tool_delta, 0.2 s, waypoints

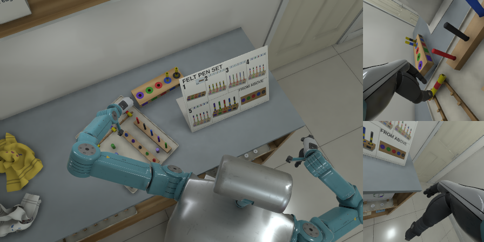R 501 1247 369, 0 100 0, 39 0 92, 96, tips 15 -12 123, 21 106 124, 4 106 125. L -268 1331 613, -28 91 32, -69 4 -73, 12, tips 15 -28 124, 16 -66 125, 6 -44 74. Base. Camera 1384, 0 93 38, 100 0 0

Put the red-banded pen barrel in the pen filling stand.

L504501510500500500499t500500500i500500500m500500500
